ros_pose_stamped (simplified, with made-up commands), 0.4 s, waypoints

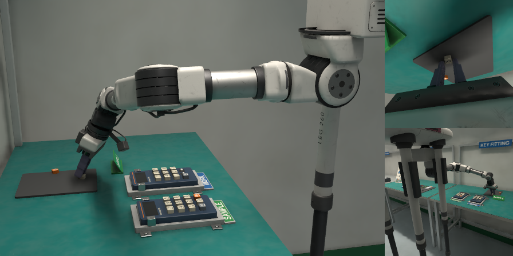R 726 -436 28, 39 -19 -90, 44 90 0, 20. Base. Camera 844 863 508, -32 -91 -27, -94 33 0
pose: {position: {x: 0.7261, y: -0.4362, z: 0.0280}, orientation: {x: 0.219, y: 0.950, z: -0.050, w: 0.217}}
gripper: {position: 0.0202}
base: {forward: 0.0000, left: 0.0000, turn_left: 0.000}

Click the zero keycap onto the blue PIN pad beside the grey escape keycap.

pose: {position: {x: 0.7262, y: -0.4360, z: 0.0283}, orientation: {x: 0.219, y: 0.950, z: -0.050, w: 0.217}}
gripper: {position: 0.0002}
base: {forward: 0.0006, left: 0.0004, turn_left: 0.000}
